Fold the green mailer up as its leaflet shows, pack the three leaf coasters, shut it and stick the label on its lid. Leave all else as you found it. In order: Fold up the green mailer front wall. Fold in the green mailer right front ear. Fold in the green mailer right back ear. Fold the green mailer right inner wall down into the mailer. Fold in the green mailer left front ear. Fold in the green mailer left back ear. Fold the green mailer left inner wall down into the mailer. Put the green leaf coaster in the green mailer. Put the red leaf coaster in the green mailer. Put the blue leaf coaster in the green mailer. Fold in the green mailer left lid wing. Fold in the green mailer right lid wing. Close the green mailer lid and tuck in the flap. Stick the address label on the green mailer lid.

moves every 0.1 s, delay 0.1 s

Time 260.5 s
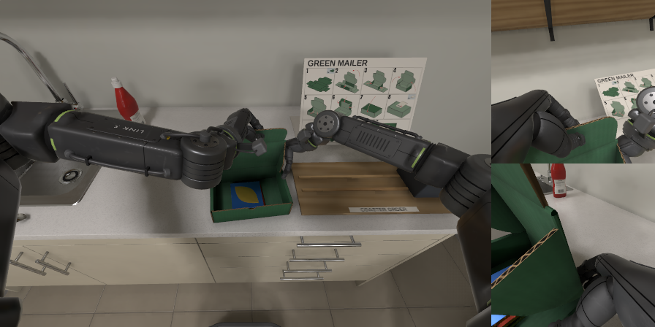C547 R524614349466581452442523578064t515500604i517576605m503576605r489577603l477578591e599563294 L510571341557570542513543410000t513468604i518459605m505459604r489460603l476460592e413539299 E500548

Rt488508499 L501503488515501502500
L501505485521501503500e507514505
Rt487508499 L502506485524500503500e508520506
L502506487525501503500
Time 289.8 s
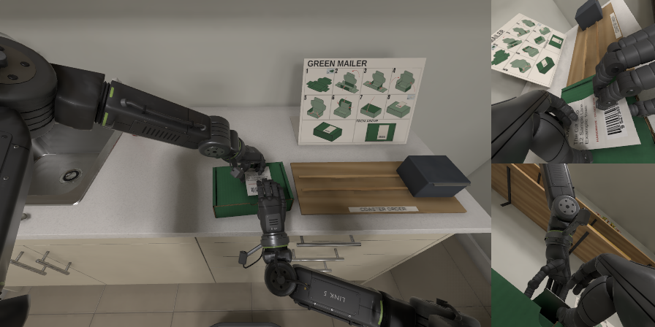C547 R511606325488524596497403524026t513519604i517557605m504558605r490558602l477560592e589614253 L506611341497600498418497443044t512489604i518432606m503433605r490432602l477430592e430526304 E500548

R500501501t501502501
hold
hold
Li500498499
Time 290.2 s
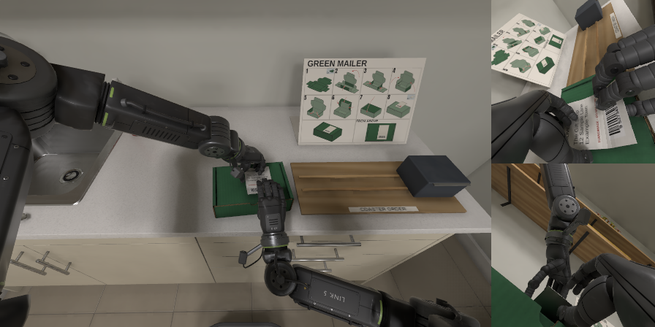C547 R511606326488524596497403524024t513521605i517557605m504558605r490558602l477560592e589614253 L506611341497600498418497443044t512489604i518432606m503433605r490432602l477430592e430526304 E500548

hold
hold
R501500494t500499499
R502500487 Lm500491503
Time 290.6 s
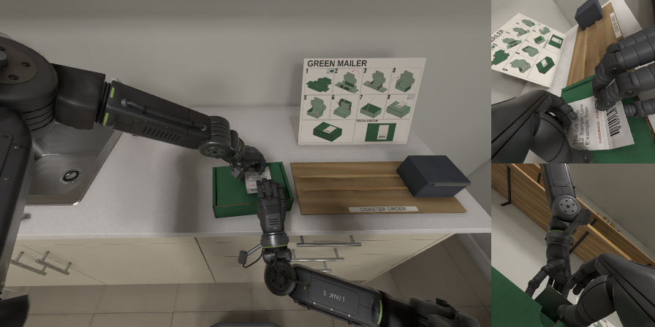C547 R511606326488524596497403524024t513522605i517557605m504558605r490558602l477560592e589614253 L506611341497600498418497443044t512489604i518431605m503433605r490432602l477430592e430526304 E500548

R503498477e503504479 Li500500501
R507497469499500500500e507503471 L499505499
R521494469496500499500e521494471 L498501498i499501501m499489503
R536490476494500499500t500505499e537481477 L498497495e497503500
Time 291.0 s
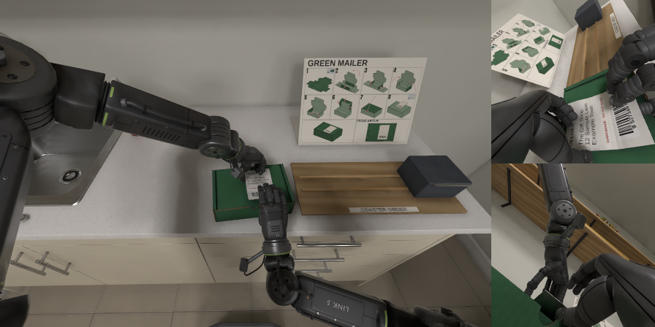C547 R512606320488524596497403524028t513517605i517557605m504558605r490558602l477560592e590615247 L506611340497600498418497443043t512489604i518432605m504434605r490432602l477430592e430526303 E500548

R548489490492500499500t500502500e547469485 L500496487m499490502e492504499
R552488501492500499500e549462491 L503498479i500501500m499493501e492503499
R552488509492500499500e547458496 L503505479m499498500
R551487514492501499500e543455500 L501510485m500506499
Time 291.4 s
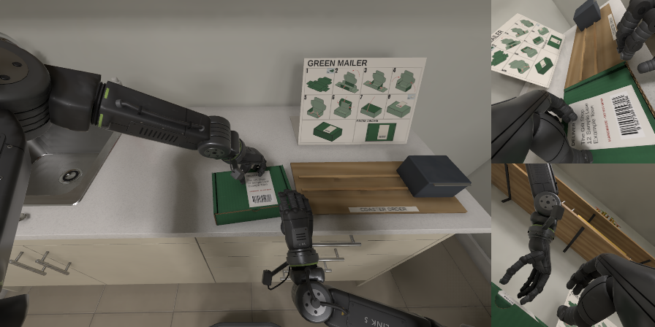C547 R526603315488532594496405532024t513521604i517557605m504558605r490558602l477560592e604606241 L506610337496600497418495443048t512489604i517432606m503423607r490432602l477430592e428527303 E500548

R550486518493501499500 L500511492m501509499
R549486521493501499500 L498509496m502511499
R549487523493500499500 L498503496m502511499
R546488521493501499500 L498497493m502512500
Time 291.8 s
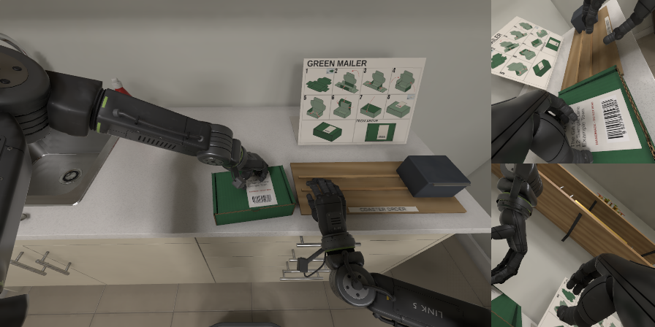C547 R543599321488541590495409541024t513521604i517557605m504558605r490558602l477560592e618590242 L507611335497600499418497442048t512489604i517432606m502425605r490432602l477430592e427528303 E500548

R532490514 L499495485i501500500m502510500
R516494506 L501496478m500501500
L501503479m500497500
R500499499 L500510486m499496500
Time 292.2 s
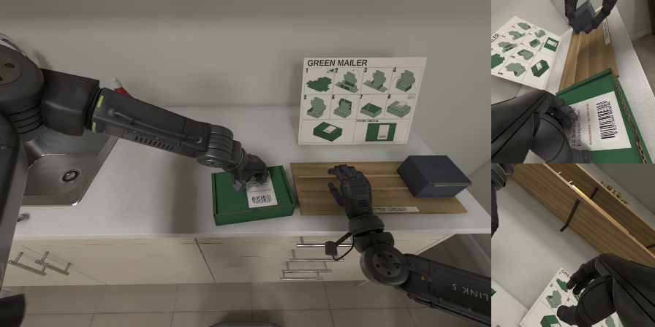C547 R556596326489547588494412546024t513521604i517557605m504558605r490558602l477560592e625576241 L507610330496600497418495443042t512489604i518432606m504437605r490432602l477430592e426527302 E500548

L499510494
L499506497
L499501497499500501500m500498501
L499496495
